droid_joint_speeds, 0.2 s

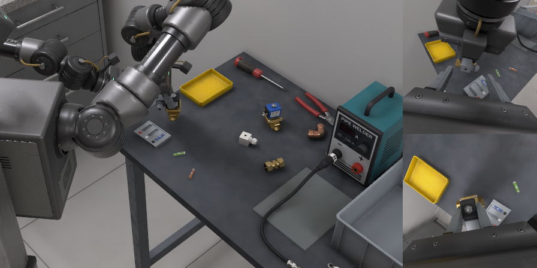R joints -56 145 40 123 -64 -2 72, 473 -363 93, 14 -25 -96, -99 -12 -11, 30. L joints 81 -6 -99 91 -20 -20 -97, 452 -290 112, 15 -86 -48, -99 -12 -11, 76. Torso joints 721. Camera -929 -554 1360, 71 5 -71, 9 -100 2

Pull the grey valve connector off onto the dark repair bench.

[0.00, 0.00, 0.00, 0.00, 0.00, 0.00, 0.01, 1.00, -0.09, -0.21, -0.05, -0.36, 0.07, 0.11, -0.11, 0.31, 0.000]
